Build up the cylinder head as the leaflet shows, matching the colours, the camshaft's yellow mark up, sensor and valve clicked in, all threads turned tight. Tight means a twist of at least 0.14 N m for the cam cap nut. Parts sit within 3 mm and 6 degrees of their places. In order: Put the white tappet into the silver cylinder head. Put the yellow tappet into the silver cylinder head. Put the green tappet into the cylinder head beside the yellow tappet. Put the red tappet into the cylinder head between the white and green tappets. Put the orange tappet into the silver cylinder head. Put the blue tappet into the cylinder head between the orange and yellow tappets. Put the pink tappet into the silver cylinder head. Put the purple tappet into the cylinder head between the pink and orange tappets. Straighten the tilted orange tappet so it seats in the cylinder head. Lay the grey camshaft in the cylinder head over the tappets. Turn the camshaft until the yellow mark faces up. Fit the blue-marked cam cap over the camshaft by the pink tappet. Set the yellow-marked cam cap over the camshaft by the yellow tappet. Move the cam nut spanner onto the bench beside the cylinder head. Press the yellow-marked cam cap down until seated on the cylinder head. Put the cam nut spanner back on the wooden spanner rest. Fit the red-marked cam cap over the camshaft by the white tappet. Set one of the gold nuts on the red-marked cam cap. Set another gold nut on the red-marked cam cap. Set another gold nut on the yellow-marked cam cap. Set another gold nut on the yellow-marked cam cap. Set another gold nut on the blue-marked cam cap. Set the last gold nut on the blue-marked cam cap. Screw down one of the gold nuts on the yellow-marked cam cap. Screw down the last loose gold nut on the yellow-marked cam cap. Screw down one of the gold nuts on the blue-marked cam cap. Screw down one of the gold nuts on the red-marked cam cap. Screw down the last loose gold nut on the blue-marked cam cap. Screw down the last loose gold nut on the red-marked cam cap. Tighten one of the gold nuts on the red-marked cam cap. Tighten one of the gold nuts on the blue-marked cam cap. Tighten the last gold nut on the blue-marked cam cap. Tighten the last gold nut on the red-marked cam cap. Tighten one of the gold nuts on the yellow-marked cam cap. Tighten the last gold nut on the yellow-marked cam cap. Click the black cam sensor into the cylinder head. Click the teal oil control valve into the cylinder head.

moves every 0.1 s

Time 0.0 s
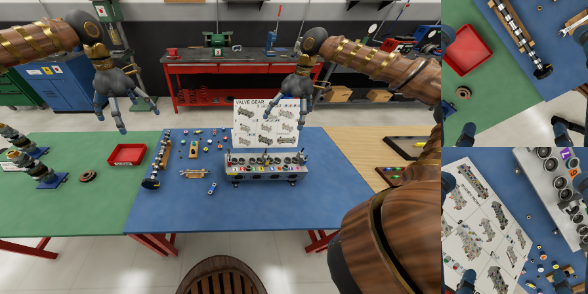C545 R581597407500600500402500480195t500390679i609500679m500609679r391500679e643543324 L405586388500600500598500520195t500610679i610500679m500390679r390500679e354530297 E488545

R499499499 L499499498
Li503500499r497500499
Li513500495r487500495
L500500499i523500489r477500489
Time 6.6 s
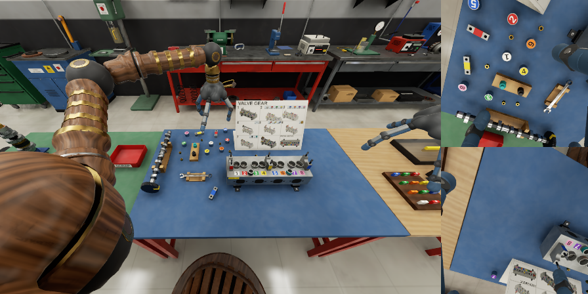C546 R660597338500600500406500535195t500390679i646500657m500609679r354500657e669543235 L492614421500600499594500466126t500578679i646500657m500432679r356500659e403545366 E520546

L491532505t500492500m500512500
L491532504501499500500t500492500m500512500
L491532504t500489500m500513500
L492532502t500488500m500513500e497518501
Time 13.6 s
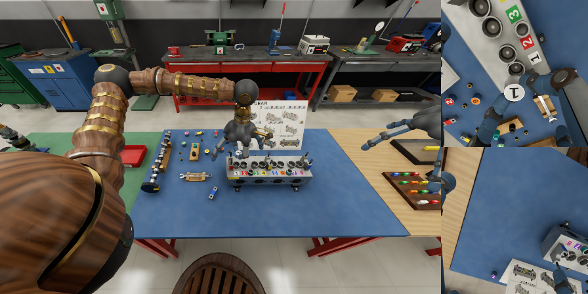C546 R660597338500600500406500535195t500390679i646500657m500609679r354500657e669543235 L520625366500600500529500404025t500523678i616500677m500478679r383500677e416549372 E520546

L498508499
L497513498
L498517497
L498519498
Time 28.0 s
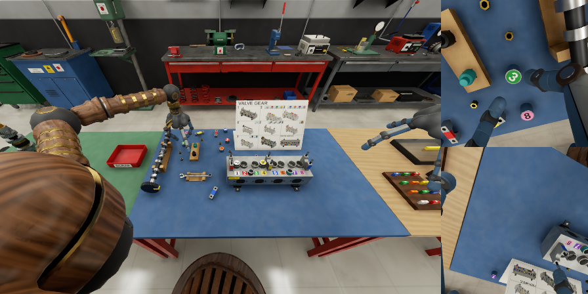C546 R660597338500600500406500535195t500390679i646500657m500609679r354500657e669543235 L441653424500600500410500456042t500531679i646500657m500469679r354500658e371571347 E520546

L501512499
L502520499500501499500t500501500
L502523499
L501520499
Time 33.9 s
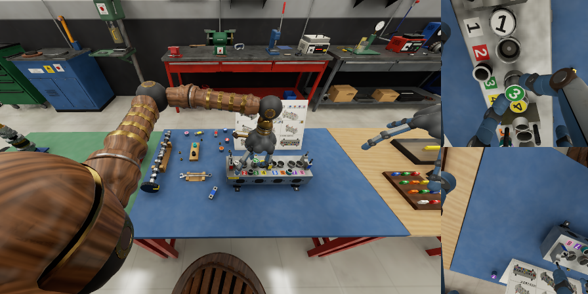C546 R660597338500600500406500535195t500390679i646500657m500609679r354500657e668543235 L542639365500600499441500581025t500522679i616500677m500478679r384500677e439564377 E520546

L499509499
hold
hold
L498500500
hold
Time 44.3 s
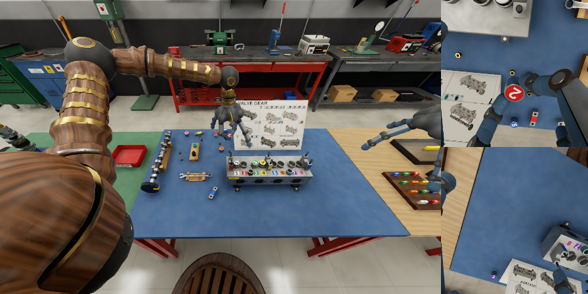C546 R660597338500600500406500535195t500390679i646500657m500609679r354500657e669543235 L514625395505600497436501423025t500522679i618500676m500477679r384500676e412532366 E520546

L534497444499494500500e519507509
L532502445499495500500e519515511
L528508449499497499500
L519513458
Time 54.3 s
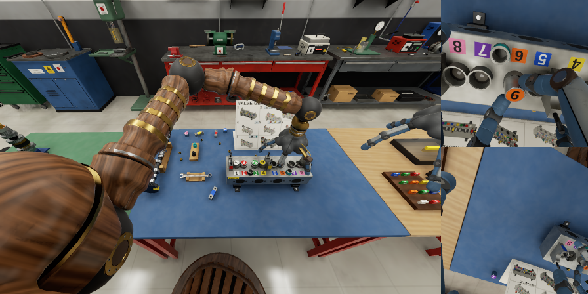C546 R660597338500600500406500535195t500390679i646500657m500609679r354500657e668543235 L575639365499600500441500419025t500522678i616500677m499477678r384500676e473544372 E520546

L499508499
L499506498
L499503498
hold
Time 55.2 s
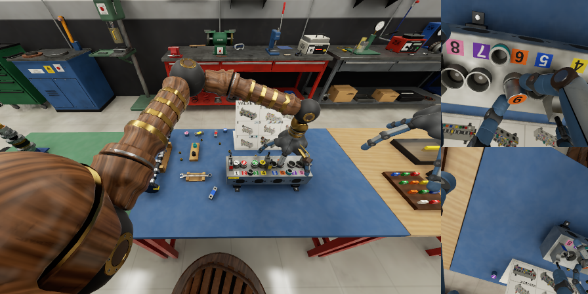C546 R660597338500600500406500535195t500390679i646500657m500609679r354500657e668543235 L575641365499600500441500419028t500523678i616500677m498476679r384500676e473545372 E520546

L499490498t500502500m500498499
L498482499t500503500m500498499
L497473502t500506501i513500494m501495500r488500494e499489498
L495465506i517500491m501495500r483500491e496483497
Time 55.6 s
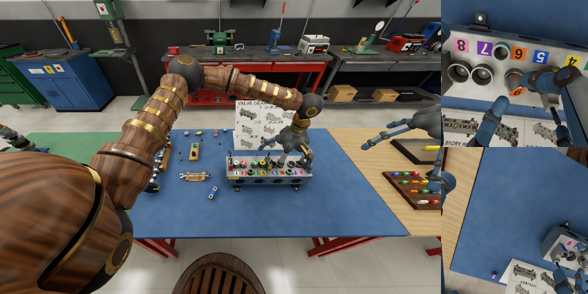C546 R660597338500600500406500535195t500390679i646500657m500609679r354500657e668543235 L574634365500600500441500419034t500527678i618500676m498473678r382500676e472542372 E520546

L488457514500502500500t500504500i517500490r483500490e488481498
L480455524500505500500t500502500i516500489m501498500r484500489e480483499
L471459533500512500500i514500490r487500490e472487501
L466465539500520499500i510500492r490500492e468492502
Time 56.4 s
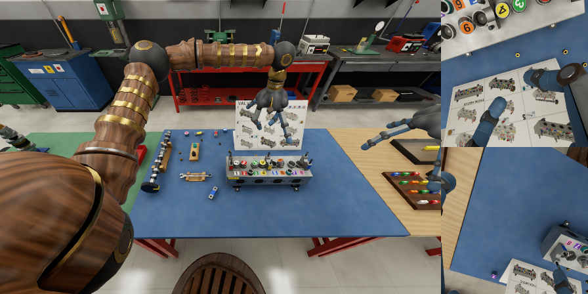C546 R660597338500600500406500535195t500390679i646500657m500609679r354500657e668543235 L551605395503600501408503461042t500531679i645500659m500469678r355500658e446536373 E520546

L461494545502533499500e473526505
L463498543503533499500e478516502
L464502542503534499500e481514501
L465505542504534499500e483514501
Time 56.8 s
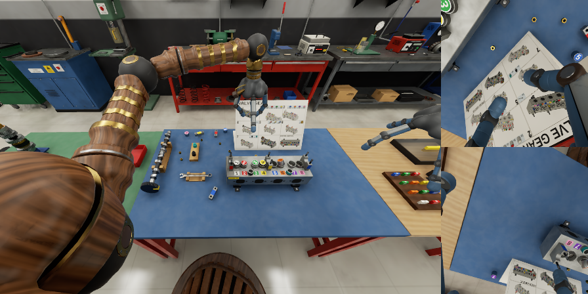C546 R660597338500600500406500535195t500390679i646500657m500609679r354500657e668543235 L535604415506600501401506511042t500531679i646500657m500469678r355500658e434545374 E520546

L466510543504533499500e486515501
L467515543504533499500e489517501
L468519542504533499500e492525502
L469525542505532499500
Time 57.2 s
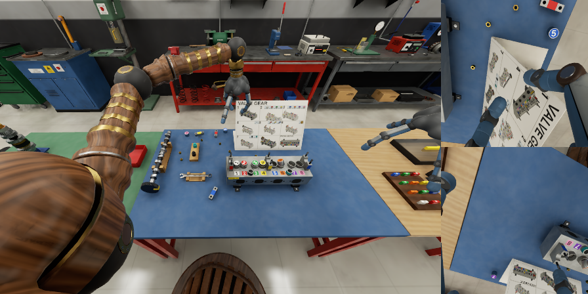C546 R660597338500600500406500535195t500390679i646500657m500609679r354500657e669543235 L522610434510600502419507559042t500531679i646500657m500469678r355500658e428553375 E520546

L471532541505531499500
L475540538505530500500
L479547535505528500500
L485552528505523499500e508529502
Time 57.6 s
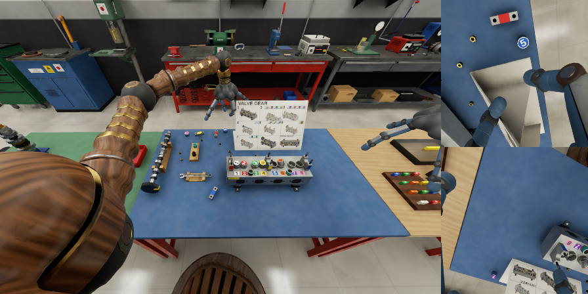C546 R660597338500600500406500535195t500390679i646500657m500609679r354500657e669543235 L511627451512599502454504589042t500531679i646500657m500469678r355500658e428565376 E520546

L490554520504517499500e507527500
L494548511503509500500
L498541504
L500529500
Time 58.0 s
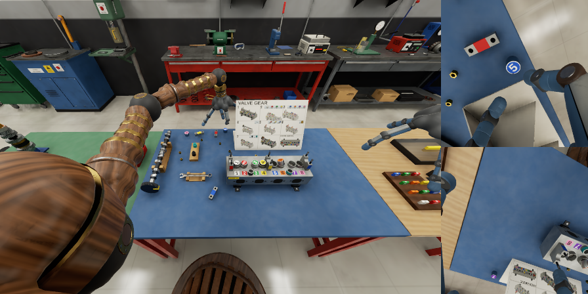C546 R660597338500600500406500535195t500390679i646500657m500609679r354500657e669543234 L508647457513599503469501595042t500531679i646500657m500469678r355500658e429575375 E520546

L500521499
L500511499501500500500
hold
hold
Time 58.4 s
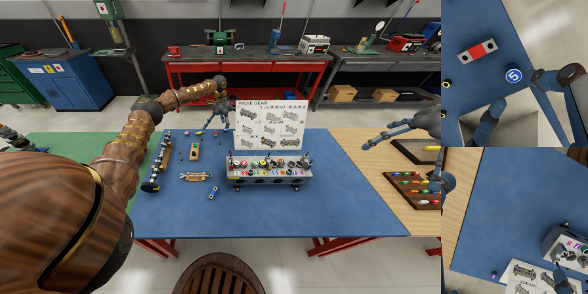C546 R660597338500600500406500535195t500390679i646500657m500609679r354500657e669543234 L508653457513599504469500595042t500531679i646500657m500469678r355500658e430579375 E520546

hold
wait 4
L500504499t500502500m500498500
L501511499
L502519499e510509500
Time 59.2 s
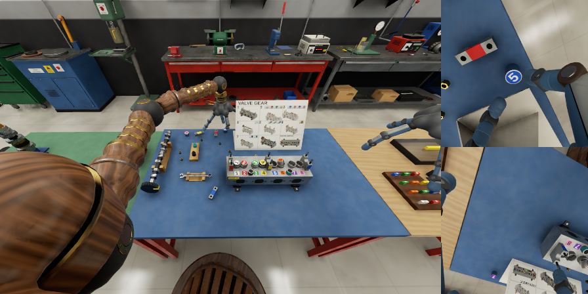C546 R660597338500600500406500535195t500390679i646500657m500609679r354500657e669543235 L509656458513599504469500595045t500532679i646500657m500468678r355500658e430580375 E520546

L501523499e510510500
L500520499
L499514499
L499507499
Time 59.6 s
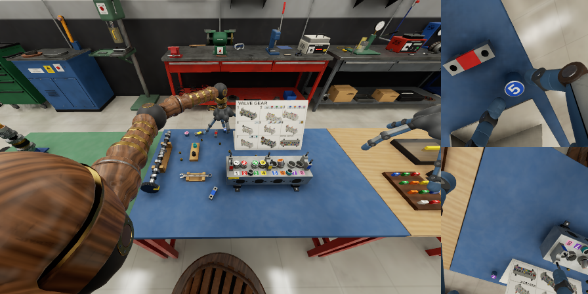C546 R660597338500600500406500535195t500390679i646500657m500609679r354500657e669543234 L509664458513599504469500595046t500533679i646500657m500467679r355500658e432584375 E520546

hold
hold
hold
L498500499t500495500m500504500
hold
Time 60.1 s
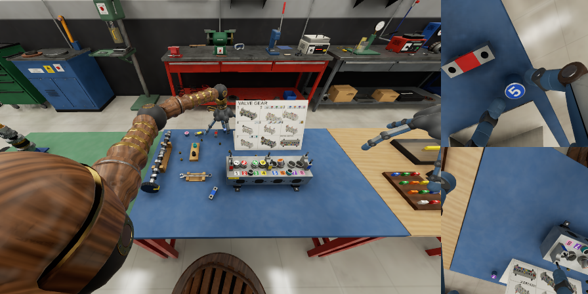C546 R660597338500600500406500535195t500390679i646500657m500609679r354500657e669543235 L509665458513599504469500595044t500532679i646500657m500468679r355500658e432584375 E520546

L499500499t500495500m500504500
Lt500495500m500504500
Lt500495500m500504500
Lt500495500m500504500
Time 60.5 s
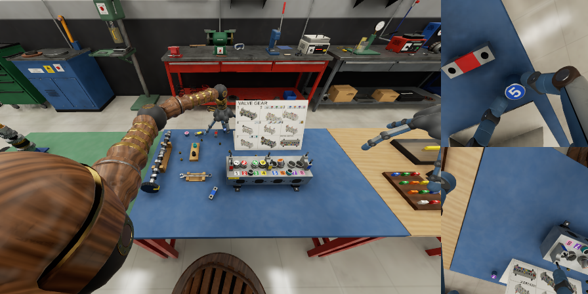C546 R660597338500600500406500535195t500390679i646500657m500609679r354500657e669543235 L509666458513599504469500595032t500525679i646500657m500473679r355500658e432585375 E520546

Lt500501500m500505500
Lt500502500m500505500
Lm500505500
L499498499t500496499i499500501m500503498r501500501
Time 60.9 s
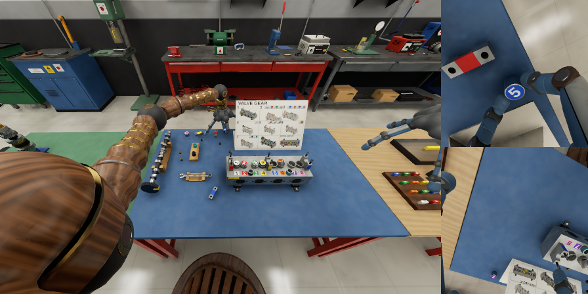C546 R660597338500600500406500535195t500390679i646500657m500609679r354500657e669543235 L509665458513599504469500595028t500526679i646500657m500478679r355500658e432585375 E520546

L499489499t500492497i493500506m500506496r506500505
L499479499t500492497m500506496r508500506
L498468499i492500506m500508496r508500506
L499459499i492500506r508500506e501478502
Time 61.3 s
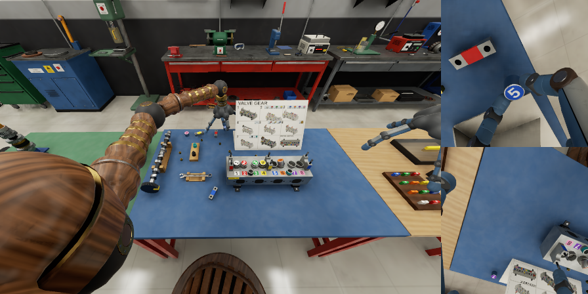C546 R660597338500600500406500535195t500390679i646500657m500609679r354500657e669543234 L509658457513599504469500595025t500523678i639500663m500478678r362500663e431581375 E520546

L499449499i492500506r508500505e503473503
L499443499i492500505r508500505e503472501
L501439497i492500505r508500505e506469502
L502438494i492500505r508500505e505469500
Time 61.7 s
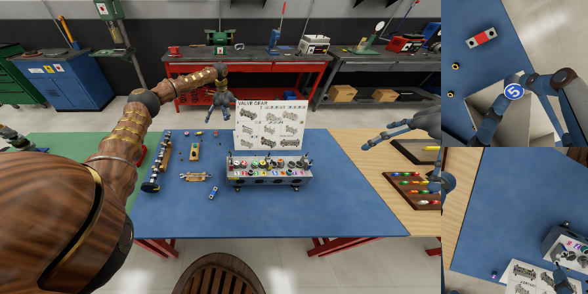C546 R660597338500600500406500535195t500390679i646500657m500609679r354500657e669543234 L509634457513599505469500595025t500523678i629500670m500478678r371500670e429568376 E520546

L506439488i492500505r508500504e506471500
L510442481i491500505r508500504e504472498
L517450471i493500504r507500504e505477499
L522457463e503480498
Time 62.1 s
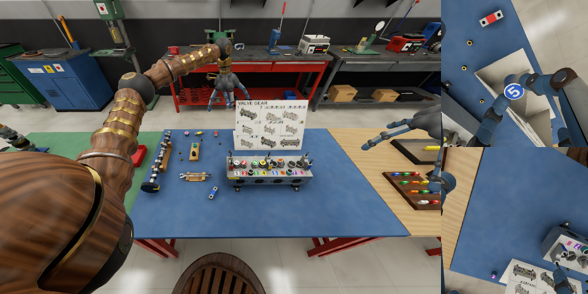C546 R660597338500600500406500535195t500390679i646500657m500609679r354500657e669543234 L514609449513599505469499595025t500523678i620500675m500478678r380500675e428555375 E520546

L528469455i496500501r504500502e503484498
L531480451500501500500e504491499
L533490449499507500500e509497501
L533496448498514500500e513500502
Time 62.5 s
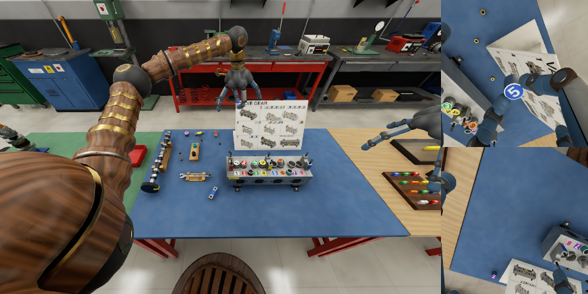C546 R660597338500600500406500535195t500390679i646500657m500609679r354500657e669543235 L528600429513599505473499596025t500523678i616500677m500478678r384500677e429550375 E520546

L533502448499522500500e515505503
L533506447499528500500e519509504
L533510447498529500500e521510504
L532513448498527500500
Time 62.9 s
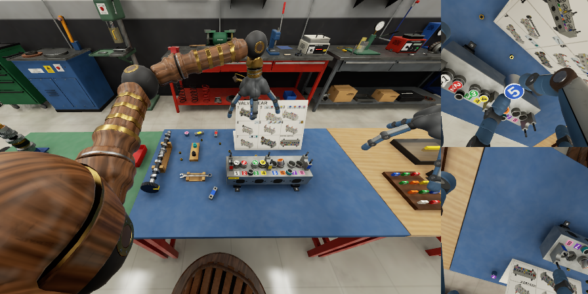C546 R660597338500600500406500535195t500390679i646500657m500609679r354500657e668543235 L542602406513599499510500600025t500523678i616500676m500478678r385500677e435551376 E520546

L531516449499519499500
L530519449499510499500e523513503
L528522450499504499500e522510502
L527525451
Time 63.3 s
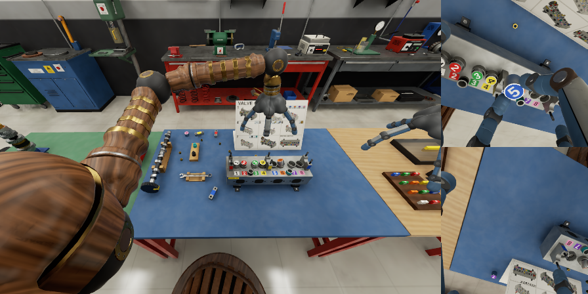C546 R660597338500600500406500535195t500390679i646500657m500609679r354500657e668543235 L556610384513599496529500596025t500523678i616500676m500478678r385500677e444556377 E520546

L524529455
L519532461500500500500
L512532472e516516500
L506529482e508516501
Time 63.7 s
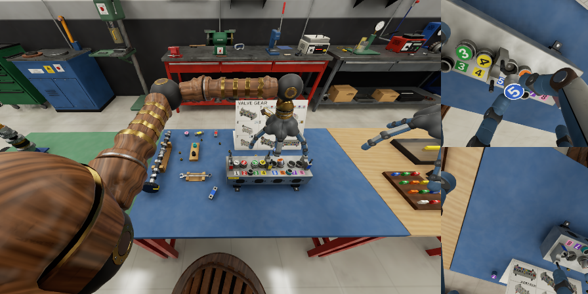C546 R660596338500600500406500535195t500390679i646500657m500609679r354500657e668542235 L565623367512599496529500596025t500523678i616500676m500478678r385500677e452561377 E520546

L501523491e503516501
L499515496e501510501
L498509499
hold
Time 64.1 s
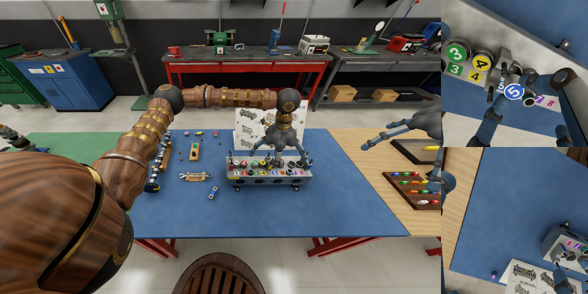C546 R660597338500600500406500535195t500390679i646500657m500609679r354500657e668543235 L566632365513599496529500596025t500523678i616500676m500478678r385500677e453567377 E520546

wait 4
L498499500
hold
hold
hold
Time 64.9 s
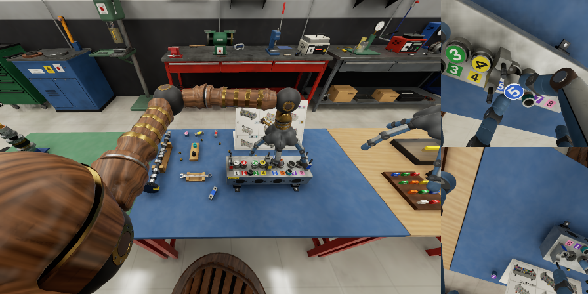C546 R660597338500600500406500535195t500390679i646500657m500609679r354500657e668543235 L565632365513599496529500596025t500523678i616500676m500478678r385500677e452567377 E520546

L498503499
L498508499
L498511500500500499500
L498512500
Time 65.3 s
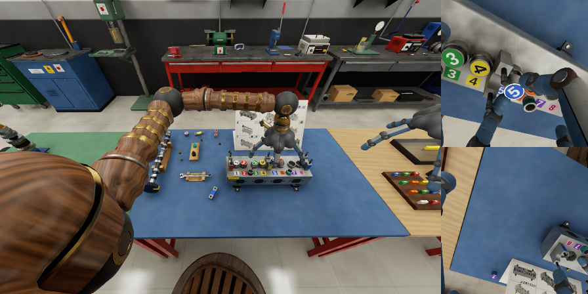C546 R660597338500600500406500535195t500390679i646500657m500609679r354500657e668543235 L565636365513599496529500596025t500523678i616500676m500478678r385500677e452569377 E520546

L498511499
L499510499
L499510499t500494497i500500501m501506497
L499509499e501503500
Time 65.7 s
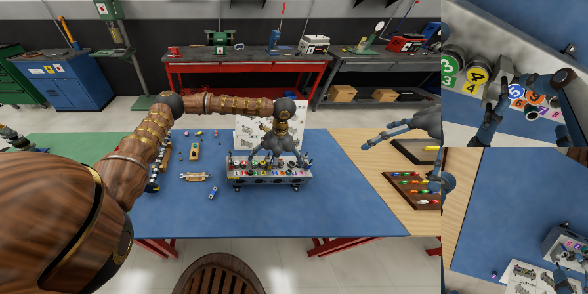C546 R660597338500600500406500535195t500390679i646500657m500609679r354500657e668543235 L565641365513599496529500596025t500523678i616500677m499478678r385500677e452572377 E520546

L498505499
hold
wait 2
L499499499t500496498m501505498
Lt500499499m500502499
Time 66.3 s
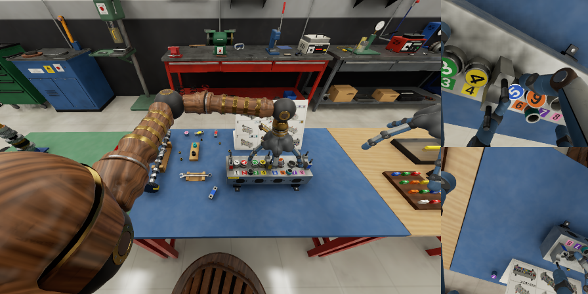C546 R660597338500600500406500535195t500390679i646500657m500609679r354500657e668542235 L565641365513599496529500596025t500523678i616500677m499477678r385500677e452571377 E520546

L499497499t500501500m500499500
L498495499t500501500
L498487499t500502500m500498500
L499478499t500502500m500498500
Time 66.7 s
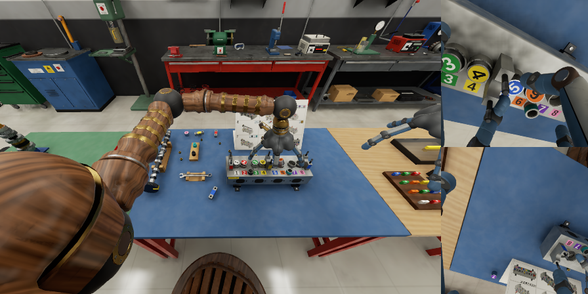C546 R660597338500600500406500535195t500390679i646500657m500609679r354500657e668542235 L565637365514599496529500596029t500525678i616500677m499476678r385500677e451570377 E520546

L499468500t500506500i506500497m501494500r494500497
L496462502i517500491m501494500r482500491e500481500
L480467515t500504500i521500487r480500489e485481500
L462479529i519500487r484500490e465492500
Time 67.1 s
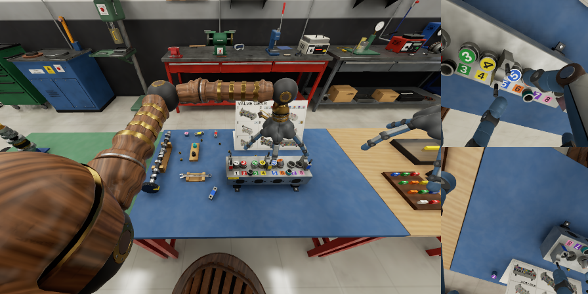C546 R660598338500600500406500535195t500390679i646500657m500609679r354500657e668543235 L560624370513599496529500596041t500530678i633500668m499470678r367500668e448563378 E520546

Re500503504 L450492537i514500489r487500490e455502498
L446500539i509500492r490500492e453504496
L445506539499499501500i505500495r492500494e455507494
L446506539500498502500i503500497e461504493
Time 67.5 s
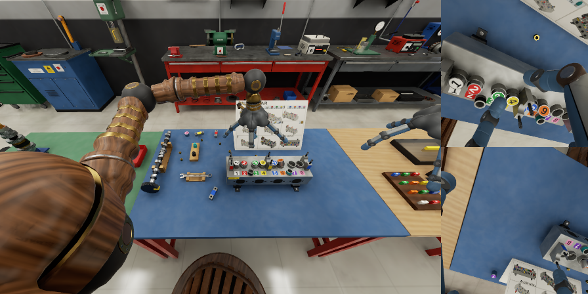C546 R660597338500600500406500535195t500390679i646500657m500609679r354500657e669543235 L537624387513599495528501596041t500531679i644500659m500470678r354500658e427564376 E520546

L446510537501497503500e464506492
L446510537501497503500e466506491
L446511537500497502500t500501500r498500498e468506491
L445512536500496503500e470504490
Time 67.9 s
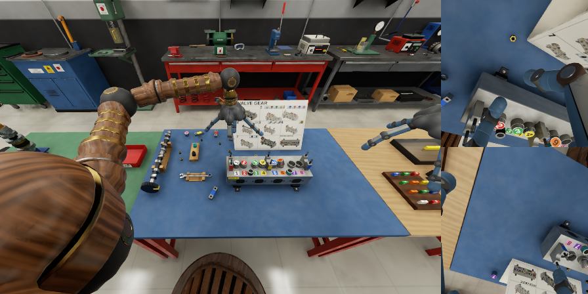C546 R660597338500600500406500535195t500390679i646500657m500609679r354500657e669543235 L514629404510599496524501597042t500531679i645500657m500470678r356500659e410567371 E520546

L445513536501496503500e474503490
L446513536501496503500e476504490
L446514535501496503500e479505490
L445514535501496503500e483505492
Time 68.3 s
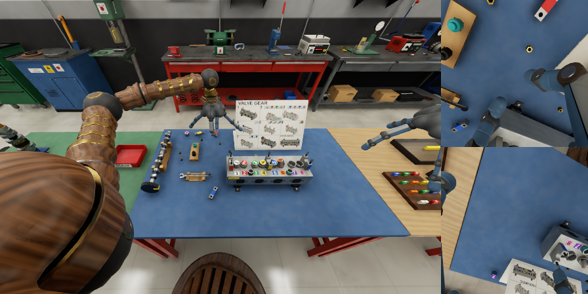C546 R660597338500600500406500535195t500390679i646500657m500609679r354500657e669544235 L491636420507600497518502598042t500532679i646500657m500469678r356500659e398569366 E520546

Re500502505 L445514534502496503500m500499500e484505492
L445515533502496503500e487508493
L445514533502496503500e488505493
L446517532501496503500e491506494
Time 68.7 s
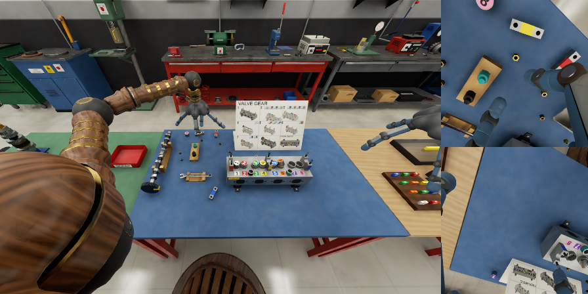C546 R660597338500600500406500535195t500390679i646500657m500609679r354500657e669543235 L466643435503600498512501599043t500532679i646500657m500469678r356500659e391571362 E520546

L447516531501496502500e494507496
L450515528501497502500e497506498
L456514522502498502500e497506498
L465513517e498506498
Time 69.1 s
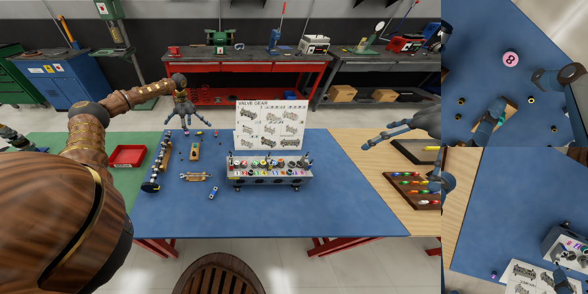C546 R660597338500600500406500535195t500390679i646500657m500609679r354500657e669543235 L446649446501600499508501600043t500532679i646500657m500469678r356500659e387573360 E520546

L478511510501499501500
L489511504
L497507501
L500501499501500501500
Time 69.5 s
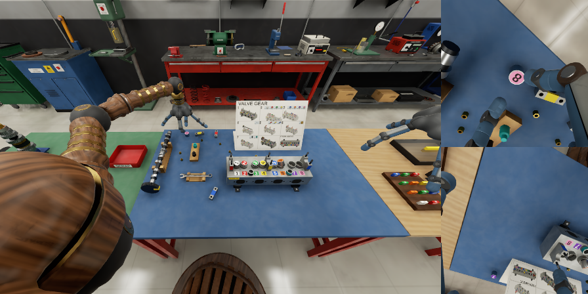C546 R660598338500600500406500535195t500390679i646500657m500609679r354500657e669544235 L441654449500600499508501600043t500532679i646500657m500469678r356500659e387576359 E520546

hold
hold
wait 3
L501499499
hold
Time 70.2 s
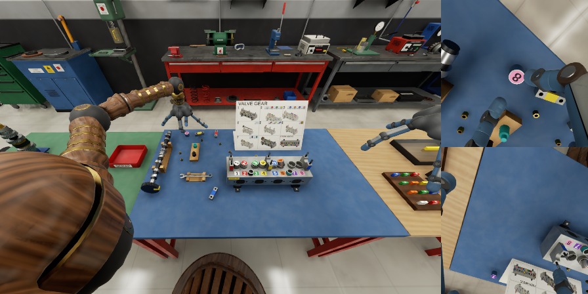C546 R660598338500600500406500535195t500390679i646500657m500609679r354500657e669544235 L442654449500600500508500600043t500532679i646500657m500469678r356500659e387576359 E520546

hold
hold
L501505499t500501500m500499500
L501512499
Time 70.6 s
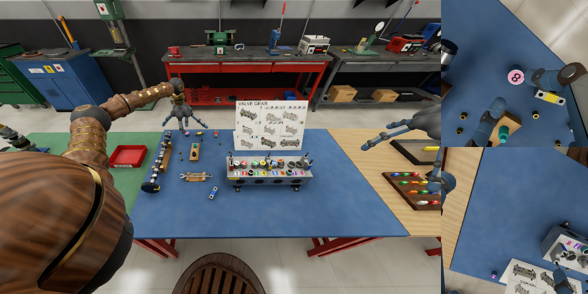C546 R660598338500600500406500535195t500390679i646500657m500609679r354500657e669544235 L442656449500600500508500600044t500532679i646500657m500468678r356500659e387576360 E520546

L501519500
L501523500
L501521499
L500514499501500500500
